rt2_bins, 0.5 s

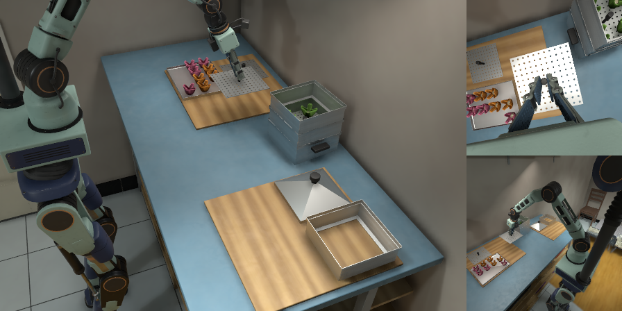R 634 107 1037, 36 1 -93, 2 -100 0, 15. Base. Camera 118 -1148 1822, 28 71 -65, 93 -37 0

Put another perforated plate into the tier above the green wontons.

0 169 63 176 128 128 134 255 128 128 128
